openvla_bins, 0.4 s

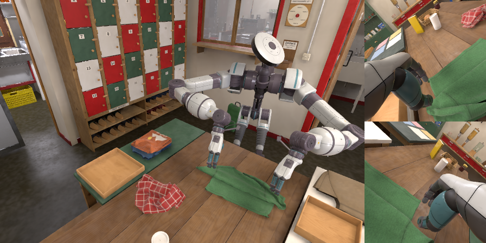R 182 227 1143, -3 86 50, -43 44 -78, 40, tips 22 27 153, 30 88 155, 6 88 155. L 464 316 999, -2 86 51, 65 -38 66, 40, tips 21 -28 153, 30 -88 154, 6 -88 155. Base. Camera 902, 2 -86 -51

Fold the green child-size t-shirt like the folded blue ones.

122 151 106 126 134 132 87 128 128 128 128 128 128 128 128 128 106 147 114 127 119 124 86 128 128 128 128 128 128 128 128 128 128 128 128
